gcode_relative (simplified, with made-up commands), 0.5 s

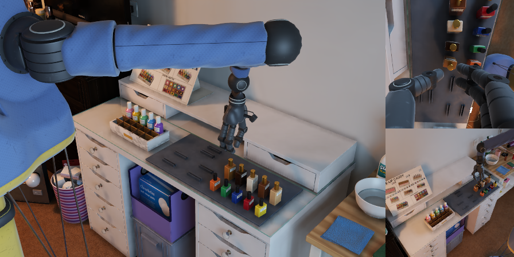R 686 -430 167, -5 2 -100, -99 12 5, 24, tips 0 -23 177, 15 23 178, -15 23 178. Base. Camera -639 -1132 1136, 71 48 -51, 55 -83 -1

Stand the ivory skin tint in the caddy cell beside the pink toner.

G91 G1 X-18.3 Y-88.7 Z-17.8 A-0.4 B-0.2 C2.6 S23.9
